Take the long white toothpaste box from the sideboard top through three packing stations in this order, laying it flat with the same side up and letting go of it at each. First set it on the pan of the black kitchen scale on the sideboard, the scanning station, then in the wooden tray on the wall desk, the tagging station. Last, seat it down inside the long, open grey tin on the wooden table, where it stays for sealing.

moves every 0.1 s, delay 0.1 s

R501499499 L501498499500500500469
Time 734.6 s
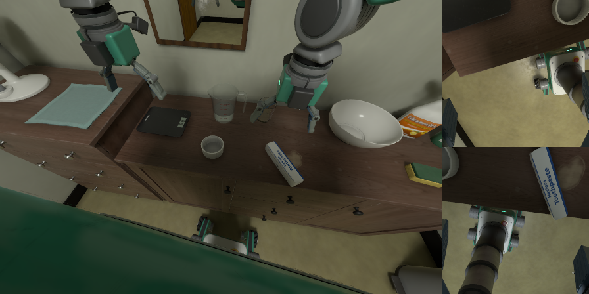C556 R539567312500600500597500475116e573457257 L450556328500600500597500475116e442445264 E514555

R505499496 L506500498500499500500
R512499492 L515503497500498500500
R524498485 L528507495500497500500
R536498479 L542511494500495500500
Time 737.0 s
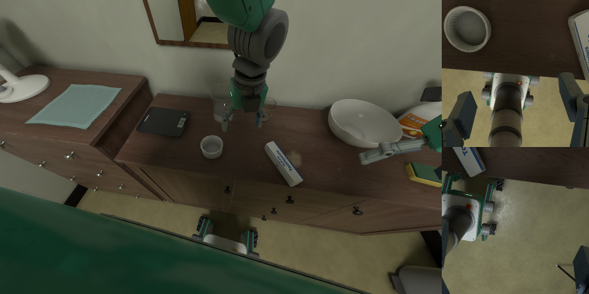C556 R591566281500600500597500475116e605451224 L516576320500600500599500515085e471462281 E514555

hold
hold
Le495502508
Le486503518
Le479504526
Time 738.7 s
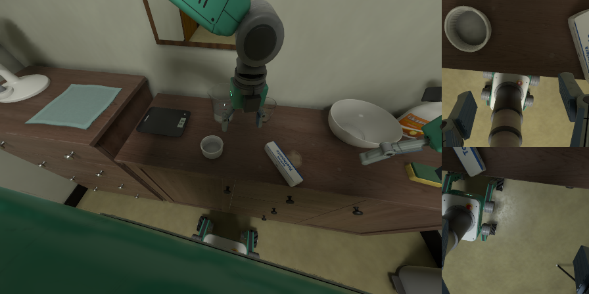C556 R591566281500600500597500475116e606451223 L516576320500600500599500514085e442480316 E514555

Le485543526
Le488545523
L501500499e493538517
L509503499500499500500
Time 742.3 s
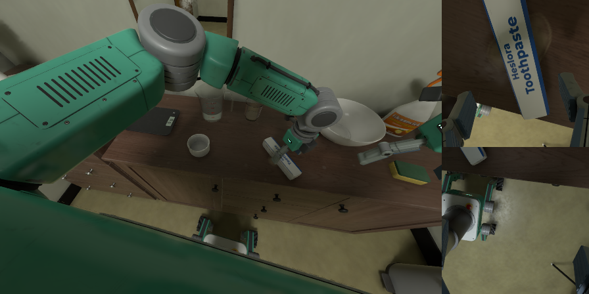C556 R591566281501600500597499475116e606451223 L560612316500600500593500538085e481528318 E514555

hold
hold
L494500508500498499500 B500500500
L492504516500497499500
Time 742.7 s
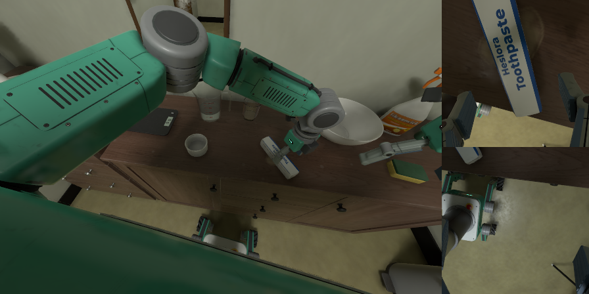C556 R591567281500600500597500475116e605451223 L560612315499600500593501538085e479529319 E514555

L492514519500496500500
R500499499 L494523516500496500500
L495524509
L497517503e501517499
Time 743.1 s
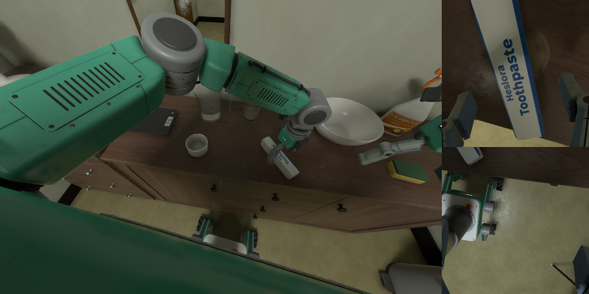C556 R591566281500600500597500475116e605451223 L558618322500600500590500543085e479532320 E514555

L499509499e502510498
Le503506498
Re503502502
L499498499500500500460
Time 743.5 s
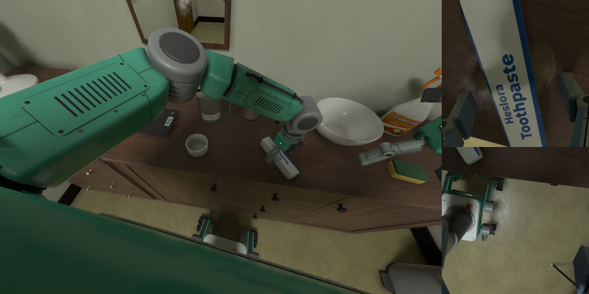C556 R591567281500600500597500475116e605451223 L558623323500600500590500543085e479536319 E514555

L498499499500500500460
L499497499501500500460
hold
L499498499500500500463
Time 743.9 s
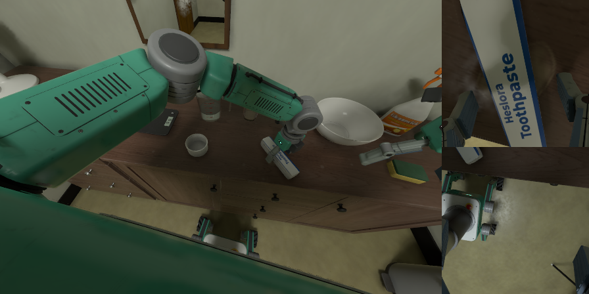C556 R591566281500600500597500475116e605451223 L558623323500600500590500543074e479536319 E514555

hold
hold
hold
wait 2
L498489499
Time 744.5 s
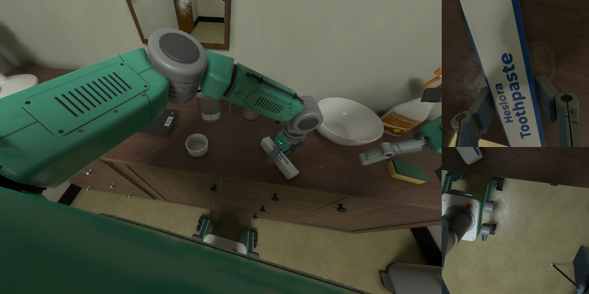C556 R591566281500600500597500475116e605451223 L558623323500600500590500543042e479536319 E514555

L497478499
L493463501
L485455502e482473509
L470456504500501500500
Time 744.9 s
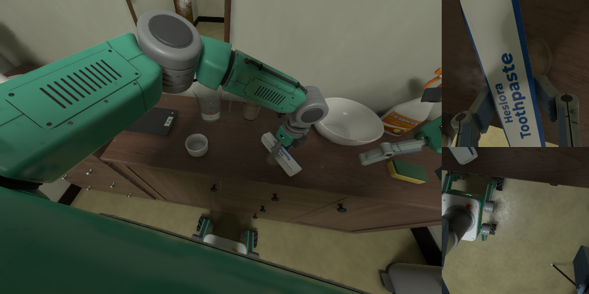C556 R591566281500600500597500475116e605451223 L556613323500600500590500543042e477530320 E514555

L457465506500503500500
L449476508500505500500e453479517
L445485508499506500500e450487516
L443492508499507501500e450491513
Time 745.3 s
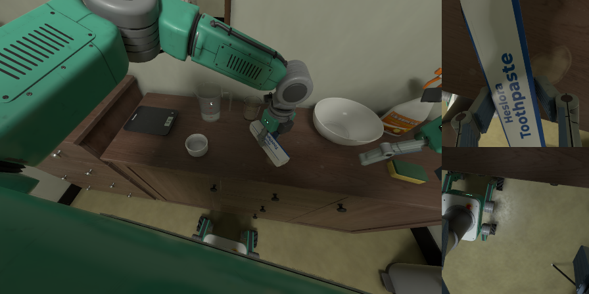C556 R591566281500600500597500475116e605451223 L539601326501600501592499539042e461518327 E514555

L442496509500508501500e449491510
L442499509500509501500e449496508
L442499509500509500500e447497505
L442499509500509500500e449496501
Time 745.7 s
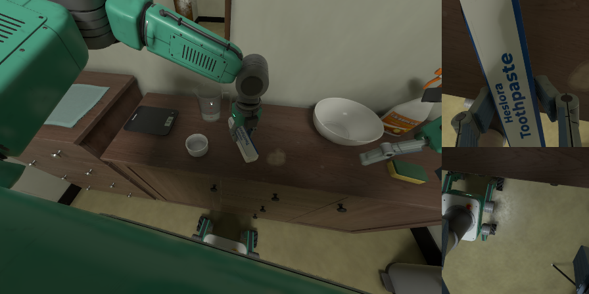C556 R591567281500600500597500475116e606452223 L517600330501600500596499528042e440515332 E514555

L443499510500509501500e449497498
L444498512500510501500e449501496
L444498513499510501500e449501493
L445499515500509500500e450502490
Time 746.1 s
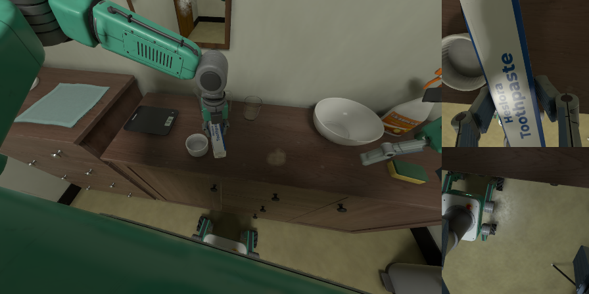C556 R592566281500600500597500475116e606452223 L494600334501600500599499514042e418513331 E514555

L446499518500509500500e451503487
L447498520500509501500e453503485
L447498522500509501500e458505484
L449498524500509501500e460506483
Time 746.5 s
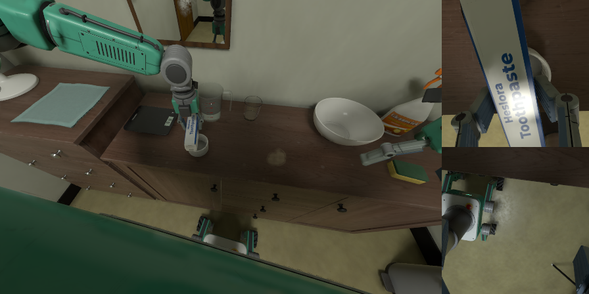C556 R592566281500600500597500475116e607452223 L472600342501600500600499501042e397514326 E514555

L449499525500509501500
L450499527500508500500
L452498528501508500500
L452498528501507501500e476508485
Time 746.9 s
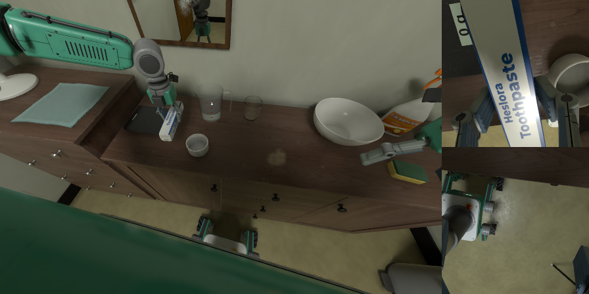C556 R592566281500600500597500475116e607452223 L452600353501600499599499489042e381516318 E514555

L452498528501506501500e480509487
L452501528e483508488
L453503528e487509491
L455508527
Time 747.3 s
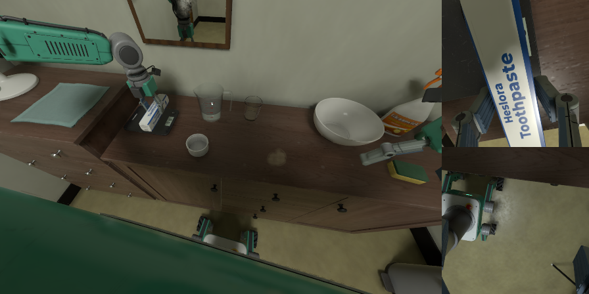C556 R592566281500600500597500475116e607451223 L432600365501600500598499482042e372519312 E514555

L459514524
L468522519
L478526513
L488526507
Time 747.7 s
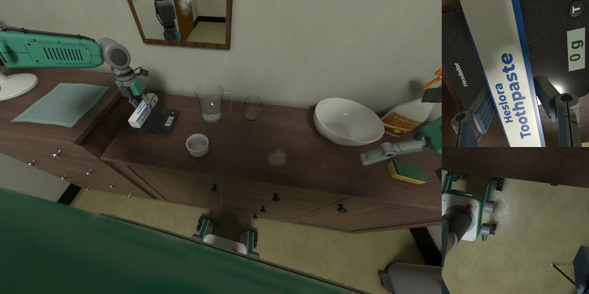C556 R592566281500600500597500475116e607452223 L416608375501600499598499483042e369523310 E514555

L495524503
L500518500
L501513499e504508504
L501505499e502506502
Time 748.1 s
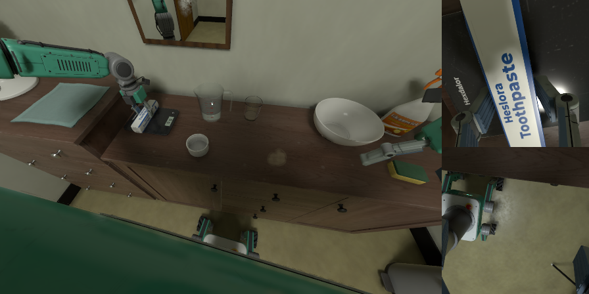C556 R592566281500600500597500475116e607452223 L414618376500600500598500482042e371527312 E514555

Le500505500
hold
hold
L500498499500500500500
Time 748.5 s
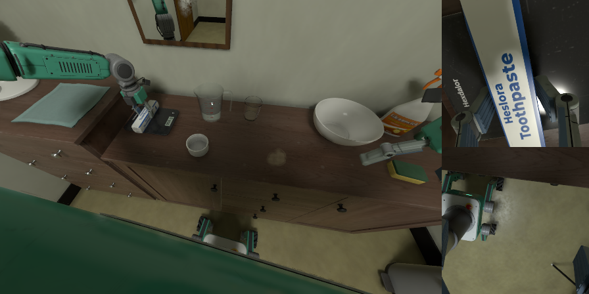C556 R592566281500600500597500475116e607452223 L414619377500600501598500482042e371528313 E514555

hold
hold
L501498499
hold
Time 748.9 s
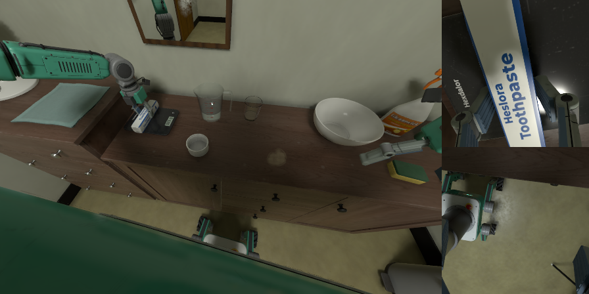C556 R592566281500600500597500475116e607452223 L414618377500600501598500482042e371528312 E514555

hold
hold
hold
L500497498500500500533
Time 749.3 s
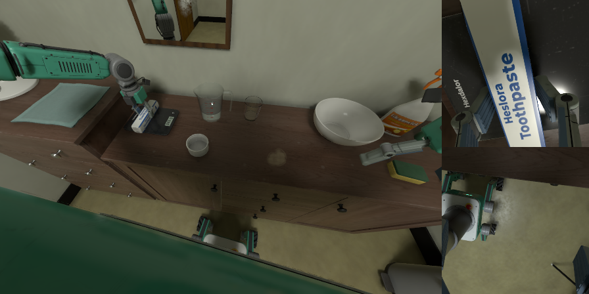C556 R592566281500600500597500475116e607452223 L414619377500600501598500482042e371528312 E514555

L500498498
hold
L501498499
hold
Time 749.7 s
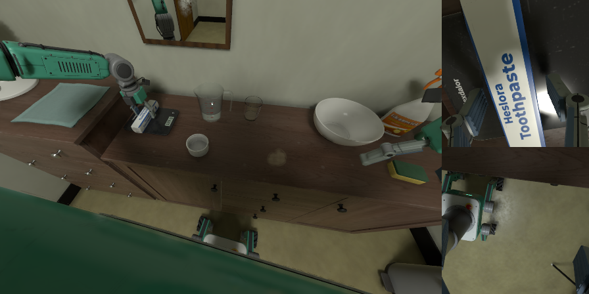C556 R592566281500600500597500475116e607452223 L414619377501600500598500482074e371528312 E514555

hold
hold
L501494498
L501488498
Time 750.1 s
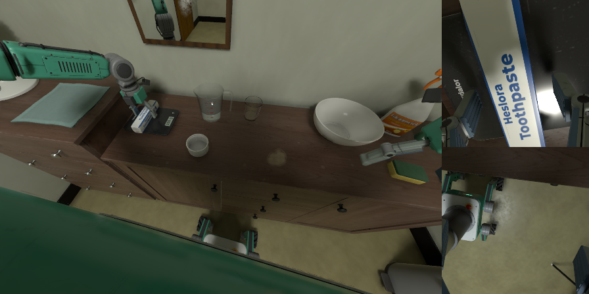C556 R592566281500600500597500475116e607452223 L414618377500600500598500482075e371528312 E514555

L500479498
L500471498
L501469499
L501475499
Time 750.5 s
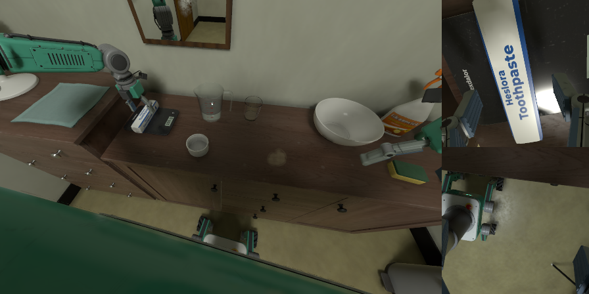C556 R592566281500600500597500475116e607452223 L414610376501600501598500482075e370525310 E514555

L500485499
hold
hold
hold
hold
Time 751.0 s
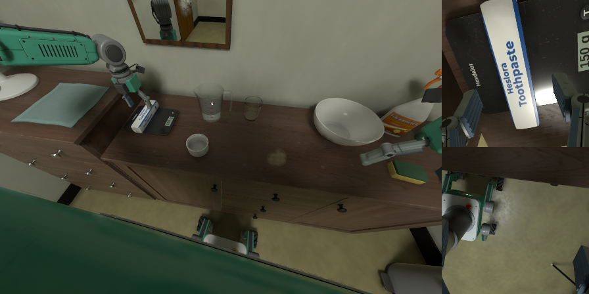C556 R592566281500600500597500475116e607452223 L414605377500600500598500482075e369523309 E514555

hold
L502498498
hold
L502497498
hold
L501498499
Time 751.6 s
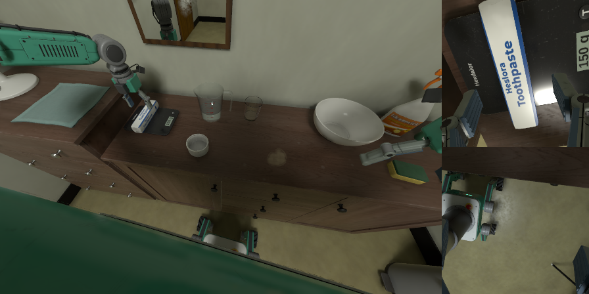C556 R592566281500600500597500475116e607452223 L414605376500600500598500482075e369523309 E514555

hold
L501500499
L499506499
L497515500e503509504
L497524500e504512505
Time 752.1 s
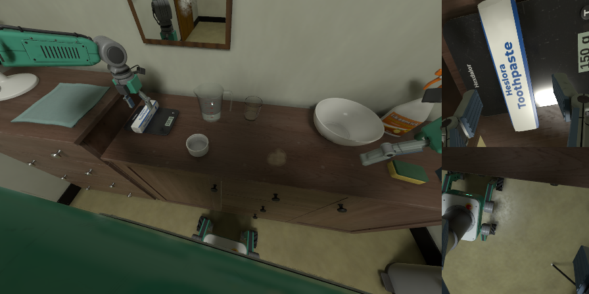C556 R592566281500600500597500475116e607452223 L414607377500600500598500482075e369523310 E514555

L499528499e506513507
L500523499e506512507
L501515499e504508504
L501506499500500500500
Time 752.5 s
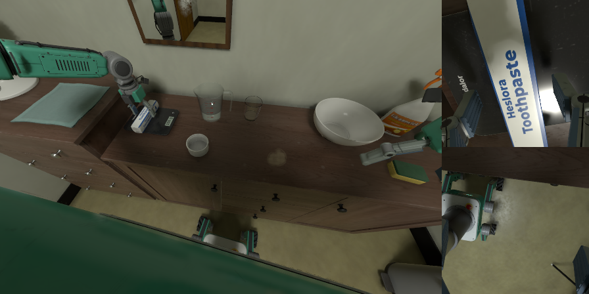C556 R592566281500600500597500475116e607452223 L413618377500600500598500482075e370528311 E514555

hold
hold
L500497499500500500462
hold
L501498499
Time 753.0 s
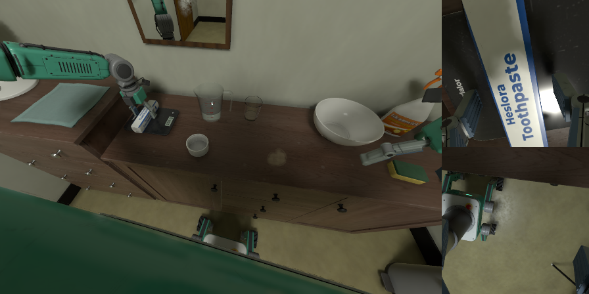C556 R592566281500600500597500475116e607452223 L413619377500600500598500482075e371528312 E514555

L501498498
hold
hold
hold
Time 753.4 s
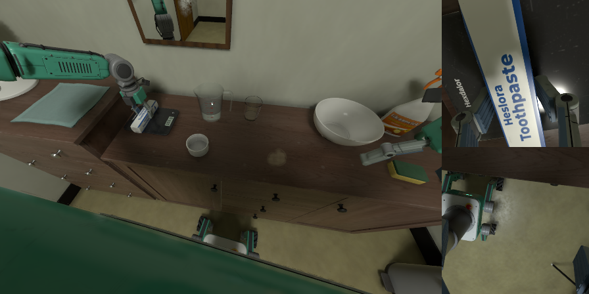C556 R592566281500600500597500475116e607452223 L413619377500600500598500482041e371528312 E514555

hold
L501489499
L501477499
L502461499
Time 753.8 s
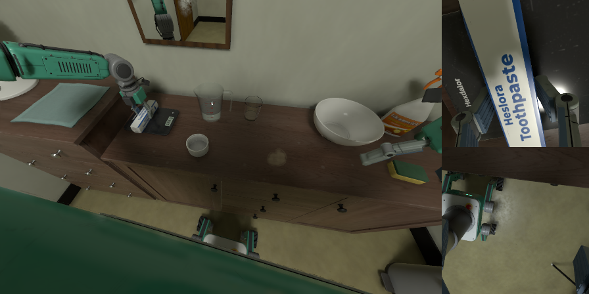C556 R592566281500600500597500475116e607452223 L413618376500600499598500482041e371528312 E514555

L503451497
L507445494500502500500e494484492
L511444491500504500500e495484492
L518447486500508500500e498485495
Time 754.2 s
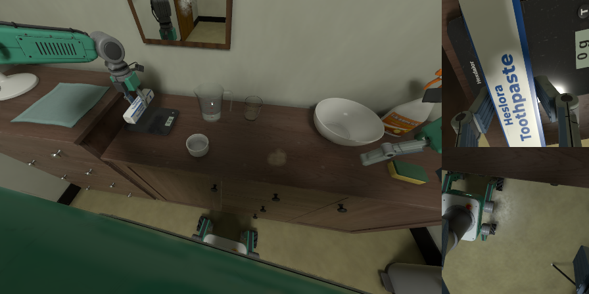C556 R592566281500600500597500475116e607452223 L414601376501600500598499482041e368522308 E514555

L525450482500512500500
L530456478500515501500
L535461475500516501500
L539467472499516500500
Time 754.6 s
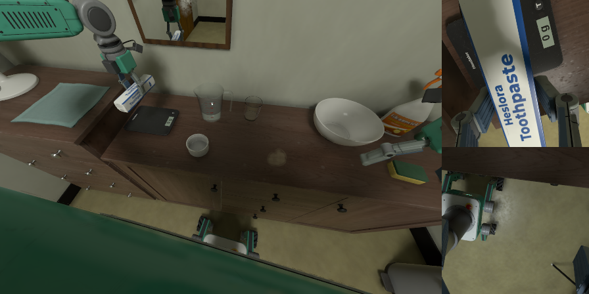C556 R592566281500600500597500475116e607452223 L423581369500600501594500467041e367515306 E514555

L542473470499516500500e512487507
L544477468499516500500e514489509
L545478468500516500500e516488510
L543479469500515499500
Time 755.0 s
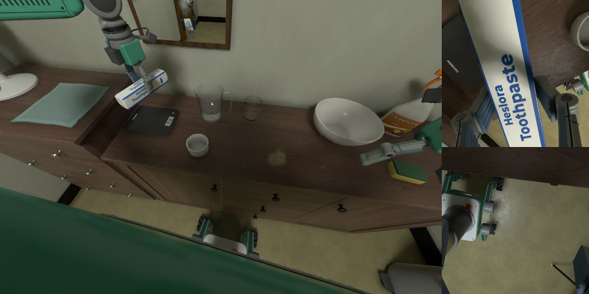C556 R592566281500600500597500475116e607452223 L439570358500600500584500446041e371509308 E514555

L540481471500513499500
L532485476499509500500
L523488483500506500500
L512493490
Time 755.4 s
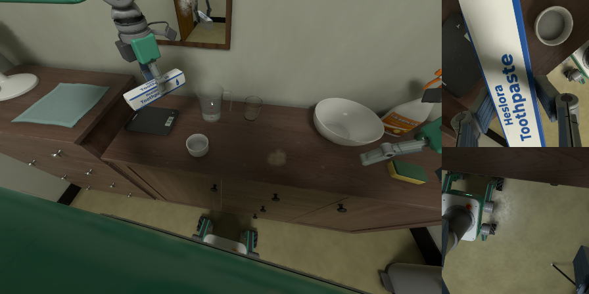C556 R592566281500600500597500475116e607452223 L455563347500600500573500432041e378503311 E514555

L504497496
hold
hold
hold
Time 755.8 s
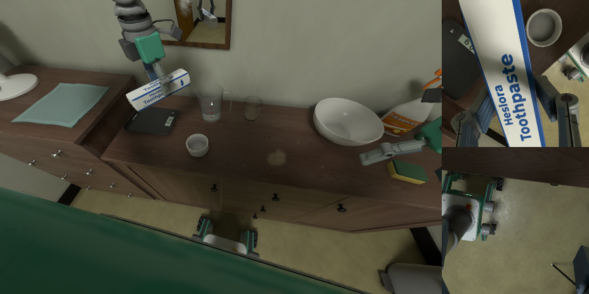C556 R592566281500600500597500475116e607452223 L458562345500600500572500430041e380501312 E514555

hold
E492491
E472468
E444436
E421410
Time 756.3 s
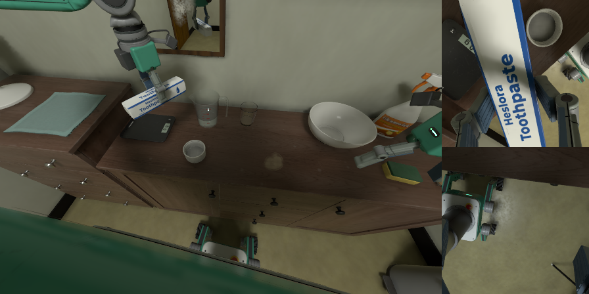C552 R589568285500600500598500480116e607453228 L452563341500600500575500434041e375503304 E511552

E415403
E429419
hold
hold
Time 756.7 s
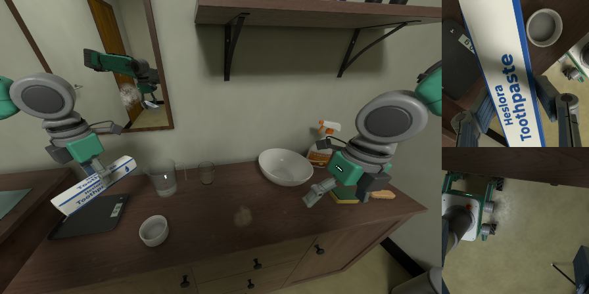C531 R567576306500600500599500512116e602461257 L419571316500600500592500461041e358511257 E493531

hold
hold
hold
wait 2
B499500499
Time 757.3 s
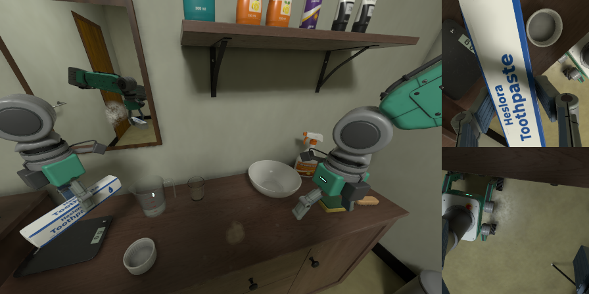C528 R563577308500600500599500516116e601462261 L415573312500600500594500466041e357512250 E490528

B498498493
B495494483
B492490472
B489487463
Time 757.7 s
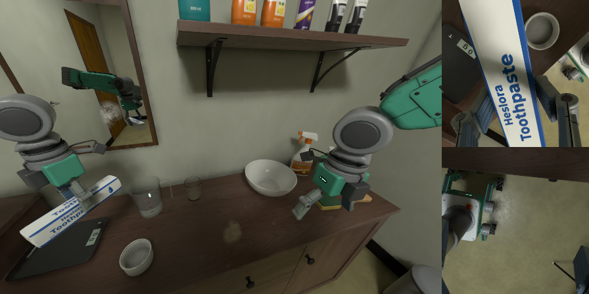C528 R564577308501600500599499516116e601462262 L415573312501600500594499466041e357512249 E490528

B487484454
B484481445
R502499499 B481478437
B478476429
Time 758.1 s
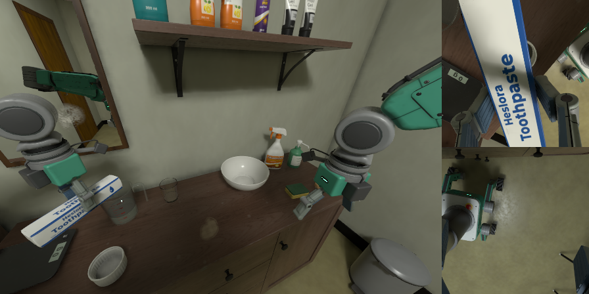C528 R564577308500600500599500516116e600462264 L416573312500600500594500466041e356512247 E490528

B477475424
B476474420
B474473417
B473472414
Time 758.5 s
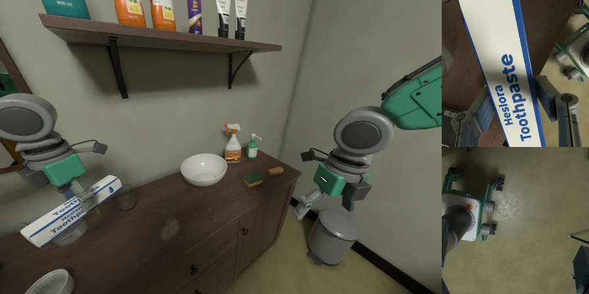C528 R564577308500600500599500516116e598462265 L415573312500600500594500466041e355512246 E490528

B474472414
B474472415
B474473417
B475474420
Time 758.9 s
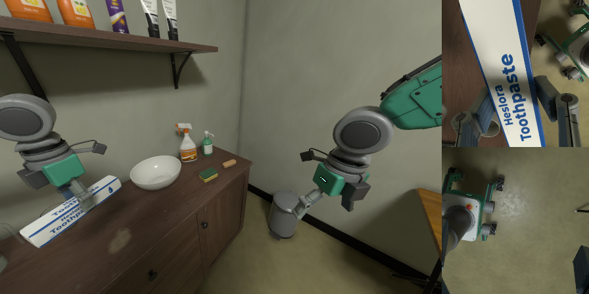C528 R563577308500600500599500516116e597462265 L415573312500600500594500466041e354512246 E490528

B477475424
B479477430
B482479438
B484482446
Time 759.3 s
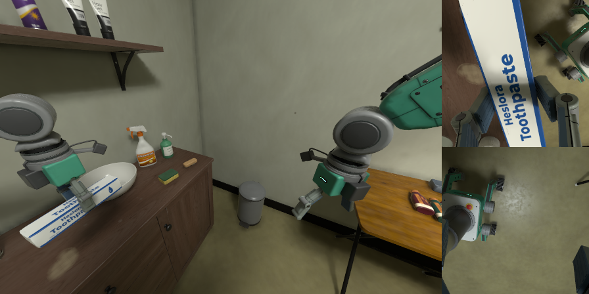C528 R563577308500600500599500516116e598462264 L415572312500600500594500466041e354512247 E490528

B487484454
B489488463
B493491474
B495495484
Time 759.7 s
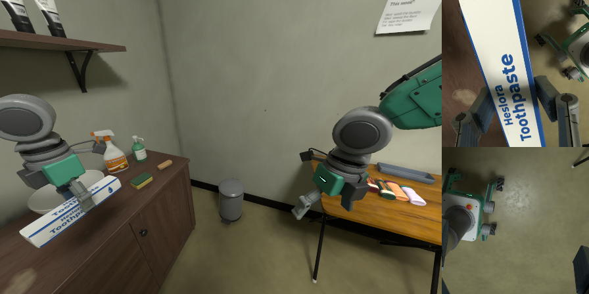C528 R563577308500600500599500516116e598462263 L415572312500600500594500466041e355512249 E490528

hold
B500498494
B502497489
B502494480
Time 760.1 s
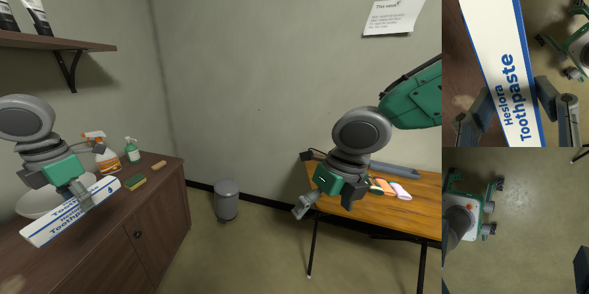C528 R563577308500600500599500516116e600462262 L415573312500600500594500466041e356512249 E490528

B502492472
B502490464
B503488456
B503487449
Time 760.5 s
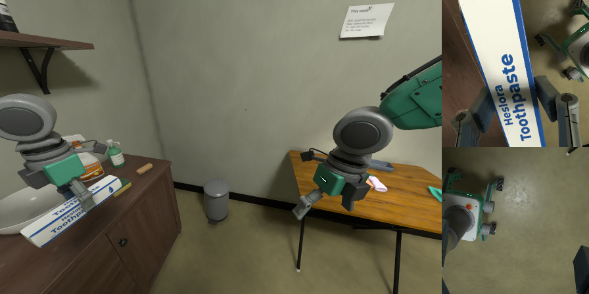C528 R564577308500600500599500516116e600462263 L416573312500600500594500466041e357512248 E490528

B504485443
B504484437
B504482431
B504481426
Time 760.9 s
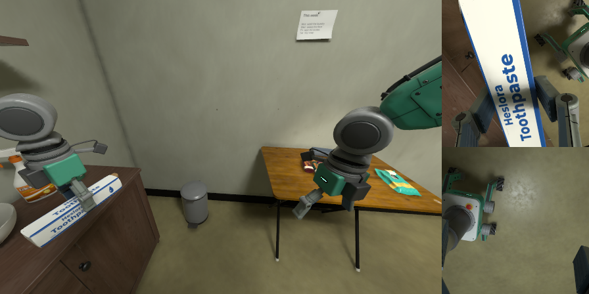C528 R564577308500600500599500516116e600462263 L415573312500600500594500466041e356512246 E490528

B504479422
B505478418
B505477415
B505477413
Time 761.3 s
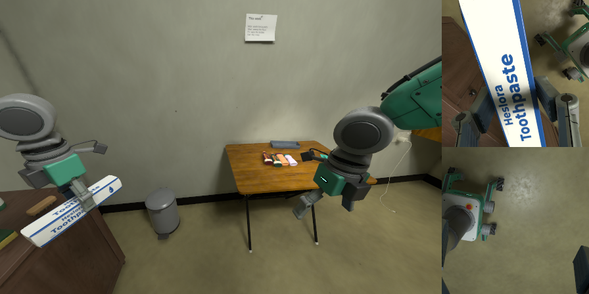C528 R564577308500600500599500516116e599462264 L416573312500600500594500466041e356512245 E490528

B504477413
B505477411
B505477411
B505477411
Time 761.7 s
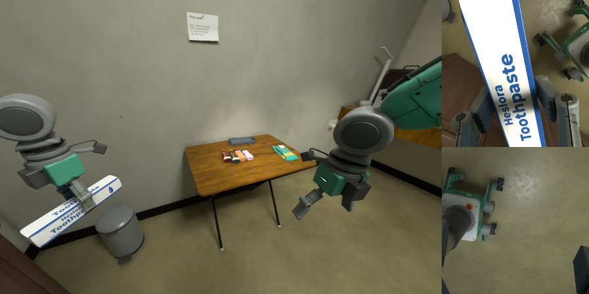C528 R563577308500600500599500516116e599462264 L415573312500600500594500466041e355512245 E490528

B504477414
B504477416
B504478419
B505480423
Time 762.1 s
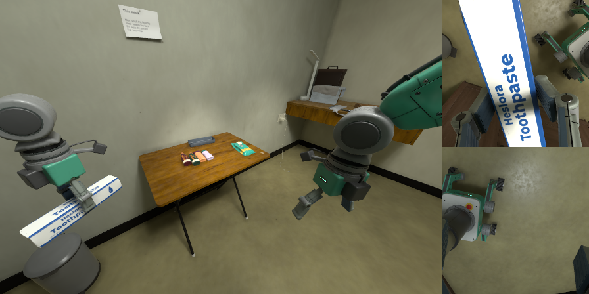C528 R563577308500600500599500516116e599462263 L415573312500600500594500466041e355512245 E490528

B505481428
B504483433
B503484438
B503486445
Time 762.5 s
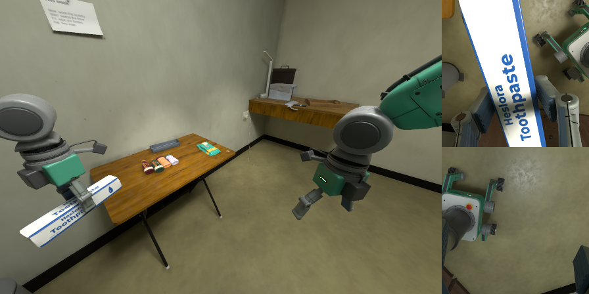C528 R563577308500600500599500516116e599462263 L415573312500600500594500466041e355512246 E490528

B503487451
B503489459
B502491466
B502493474
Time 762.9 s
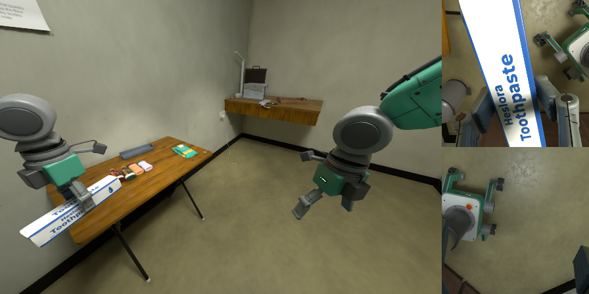C528 R563577308500600500599500516116e599462262 L415573312500600500594500466041e356512248 E490528

B501495482
B501498490
hold
hold
